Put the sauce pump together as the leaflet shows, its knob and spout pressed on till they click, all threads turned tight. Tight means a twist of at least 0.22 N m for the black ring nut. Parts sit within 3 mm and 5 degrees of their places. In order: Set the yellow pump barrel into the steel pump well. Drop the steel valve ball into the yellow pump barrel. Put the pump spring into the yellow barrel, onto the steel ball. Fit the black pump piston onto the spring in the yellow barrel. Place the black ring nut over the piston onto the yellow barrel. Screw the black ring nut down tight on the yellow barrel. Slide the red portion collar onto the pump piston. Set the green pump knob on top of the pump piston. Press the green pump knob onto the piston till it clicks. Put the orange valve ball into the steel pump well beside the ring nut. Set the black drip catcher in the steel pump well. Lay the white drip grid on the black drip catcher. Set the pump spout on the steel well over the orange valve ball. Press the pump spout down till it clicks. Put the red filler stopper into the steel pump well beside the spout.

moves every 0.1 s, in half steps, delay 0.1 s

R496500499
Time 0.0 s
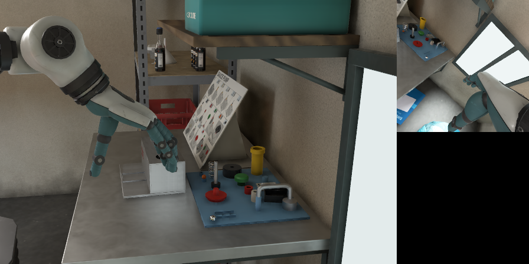C517 R475563407500600500595500532096t515488623i521606624m504606625r487607622l472604602e372521369

E510505
E535517
E567532
E592544
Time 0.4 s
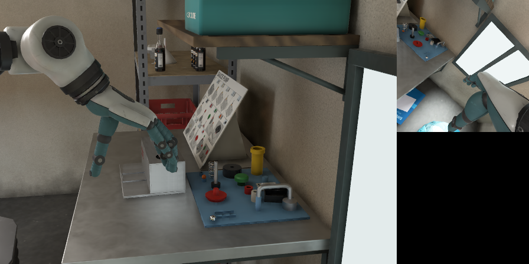C517 R475563407500600500595500532096t515488623i521606624m504606625r487607622l472604602e372521369

E599548
E585541
E554526
hold
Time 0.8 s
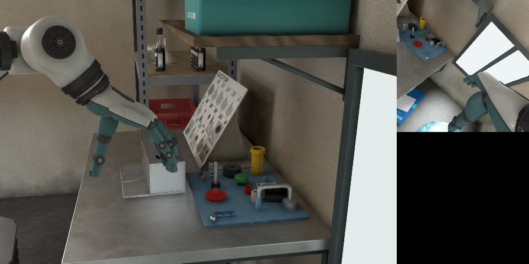C517 R475563407500600500595500532096t515488623i521606624m504606625r487607622l472604602e372521369

hold
hold
hold
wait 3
R494494501
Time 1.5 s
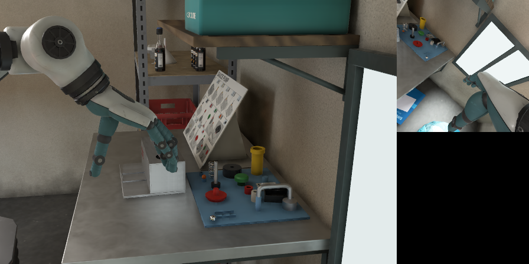C517 R475563407500600500595500532096t515488623i521606624m504606625r487607622l472604602e372521369

R493484499e523472516
R493474499499500498500e522458514
R492464497e521446512
R491460500e523438518
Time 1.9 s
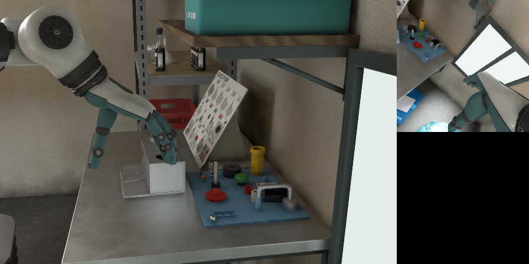C517 R474557407501600500595499532096t515488623i521606624m504606625r487607622l472604602e371515369

R494452501502500499500e522428525
R496444500e522424529
R495444498e521426528
R488444497501500497500e515432519
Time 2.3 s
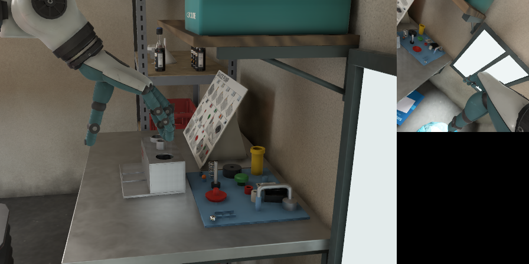C517 R473546407501600501595499532096t515488623i521606624m504606625r487607622l472604602e369503371

R480440496500500496500e508438512
R477432493501500493500e502440510
R475428494501500493500e500442509
R475426494503500492500e498442510
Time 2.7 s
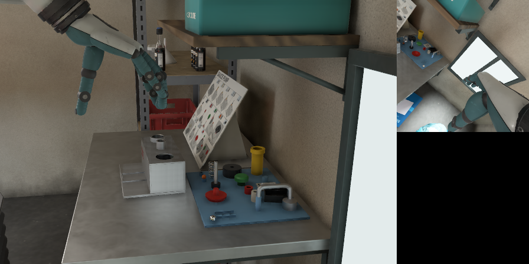C517 R470534405505600501595495532096t515488623i521606624m504606625r487607622l472604602e364492370

R475430494e500444509
R478436495502500495500e503444507
R476434496502500495500e503442507
R475432494502500495500e501442508
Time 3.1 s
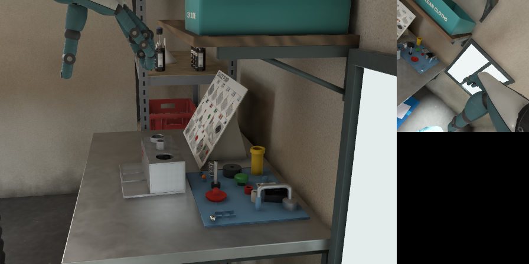C517 R466519404509600503594490532096t515488623i521606624m504606625r487607622l472604602e359483368

R475434494502500495500e503444507
R478438495502500495500e505444506
R479438497502500495500e506442508
R479436497502500495500e507442510
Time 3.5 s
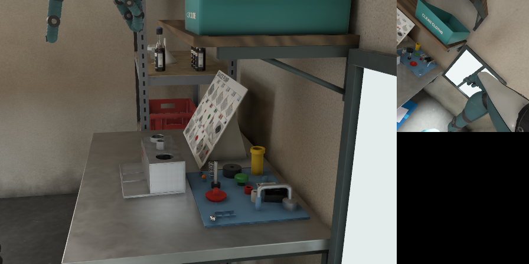C517 R463506403513599504594487532096t515488623i521606624m504606625r487607622l472604602e354474366

R480440496500500496500e509444509
R480440496500500496500e509444509
R480442496500500496500e510444508
R480438496502500495500e509442509
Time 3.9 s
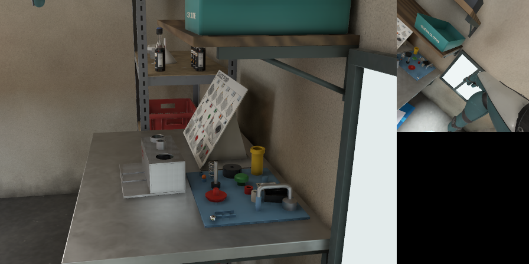C517 R460494402516599505593483532096t515488623i521606624m504606625r487607622l472604602e350465365

R483442497e513444509
R483444497501500497500e513442509
R484444498501500497500e513442509
R484444498501500497500e515442509
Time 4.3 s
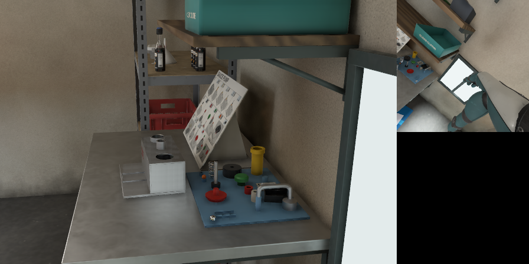C517 R458482401518598506593481532096t515488623i521606624m504606625r487607622l472604602e347456364

R486444498501500497500e516442510
R486450498501500497500e519444507
R488458499e521448503
R491468500e525454502
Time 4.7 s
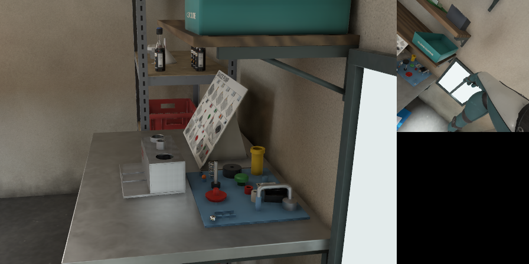C517 R456470401520598506593479531096t515488623i521606624m504606625r487607622l472604602e345447363

R493480499e525466506
R494492501e525478511
hold
hold
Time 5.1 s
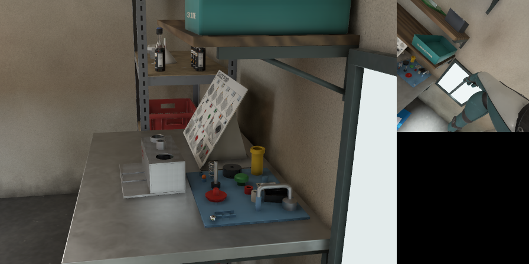C517 R456469401520598507593479531096t515488623i521606624m504606625r487607622l472604602e345444362

hold
R496498500
R501500497501500497500
R508502494501498497500
R517506488503496497500
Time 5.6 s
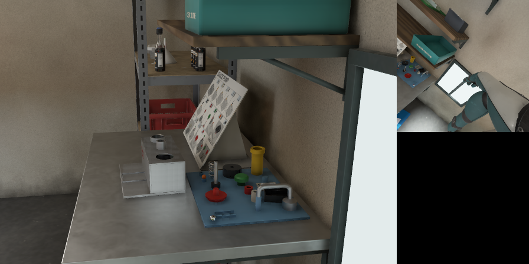C517 R458469400521598507592478532096t515488623i521606624m504606625r487607622l472604602e346445361

R527510481503494497500
R536514477505494496500
R542518472504494494500
R547526468506494493500
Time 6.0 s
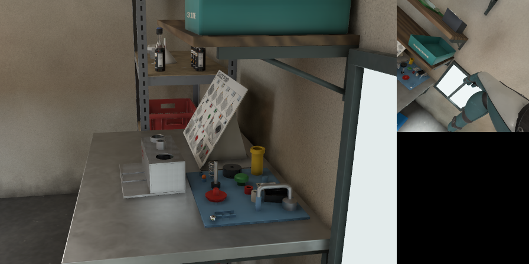C517 R467472395524597511590474535096t515488623i521606624m504606625r487607622l472604602e354450355

R551534462506496493500
R556544455507496492500
R559556447507498492500
R561570441506498493500
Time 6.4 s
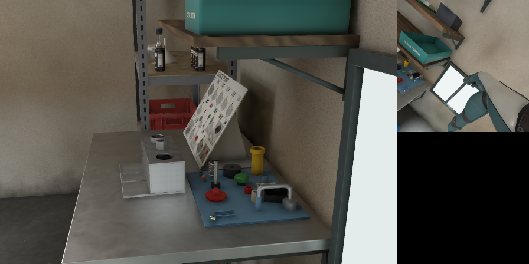C517 R479480387527595516588468536096t515488623i521606624m504606625r487607622l472604602e366463345

R559584436506500493500
R555598433506502495500
R549612429505504496500
R541626426502506499500
